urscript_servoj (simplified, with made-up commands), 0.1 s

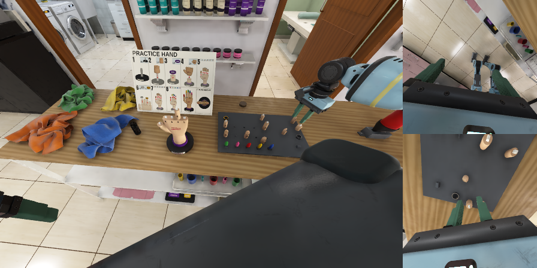R joints 103 90 -83 92 90 -83 -88, 396 -601 896, 0 1 -100, 100 0 0, 31. L joints 125 66 -78 139 -72 101 -105, 327 264 1032, 0 0 -100, 0 -100 0, 110. Torso joints 412. Base. Head -24 51. Camera 180 -31 1312, 57 -26 -78, -41 -91 0
right: servoj([1.7897, 1.5743, -1.4521, 1.6144, 1.5720, -1.4551, -1.5338])
right: rq_move(183)
left: servoj([2.1788, 1.1586, -1.3531, 2.4219, -1.2574, 1.7556, -1.8409])
left: rq_move(0)
set_torso([0.412])
set_base([0.000, 0.000, 0.0000])
set_head([-0.4210, 0.8913])

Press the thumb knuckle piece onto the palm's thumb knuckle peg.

right: servoj([1.7451, 1.5915, -1.4711, 1.5271, 1.5867, -1.3846, -1.6743])
left: servoj([2.1786, 1.1588, -1.3534, 2.4214, -1.2578, 1.7560, -1.8417])
